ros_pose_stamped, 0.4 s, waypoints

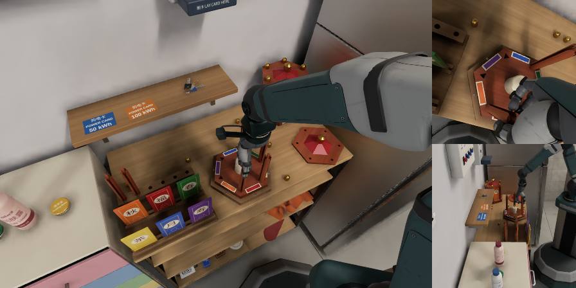R 310 -279 151, -15 60 -79, 18 -77 -62, 4, tips 20 55 118, 24 77 95, 4 71 102. Base. Camera 317 54 730, 13 -58 -80, -98 -20 -1
pose: {position: {x: 0.3096, y: -0.2790, z: 0.1506}, orientation: {x: -0.939, y: -0.110, z: 0.042, w: 0.323}}
gripper: {position: 0.0038}
thumb: {thumb_x: 0.0199, thumb_y: 0.0555, thumb_z: 0.1178}
index: {index_x: 0.0239, index_y: 0.0775, index_z: 0.0946}
middle: {middle_x: 0.0044, middle_y: 0.0710, middle_z: 0.1023}
base: {forward: 0.0000, left: 0.0000, turn_left: 0.000}

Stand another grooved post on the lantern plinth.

pose: {position: {x: 0.3094, y: -0.2789, z: 0.1503}, orientation: {x: -0.939, y: -0.109, z: 0.043, w: 0.322}}
gripper: {position: 0.0183}
thumb: {thumb_x: 0.0159, thumb_y: 0.0395, thumb_z: 0.1238}
index: {index_x: 0.0239, index_y: 0.0765, index_z: 0.0947}
middle: {middle_x: 0.0044, middle_y: 0.0709, middle_z: 0.1023}
base: {forward: 0.0001, left: 0.0000, turn_left: 0.000}
